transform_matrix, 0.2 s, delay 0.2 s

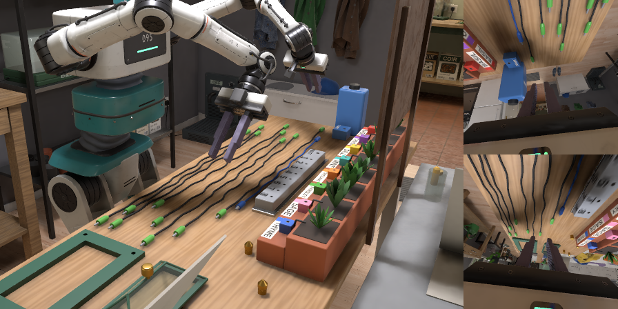R 488 -203 988, -7 -70 -71, 100 -9 -1, 31. L 539 377 1027, 4 71 -71, -100 6 1, 20. Base. Camera 943 -1114 1412, -39 84 -38, 90 43 2
right matrix: 0.056 0.996 -0.068 0.488 0.706 -0.088 -0.703 -0.203 -0.706 -0.008 -0.708 0.988; gripper: 0.031
left matrix: -0.046 -0.998 0.036 0.539 -0.706 0.058 0.706 0.377 -0.707 0.007 -0.707 1.027; gripper: 0.020
base: 0.000 0.000 0.000

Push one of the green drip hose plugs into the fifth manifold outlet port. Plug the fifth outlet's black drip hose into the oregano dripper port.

right matrix: 0.052 0.997 -0.056 0.517 0.705 -0.076 -0.705 -0.209 -0.707 -0.003 -0.707 0.936; gripper: 0.020
left matrix: -0.046 -0.998 0.044 0.558 -0.706 0.064 0.705 0.381 -0.707 0.001 -0.708 0.952
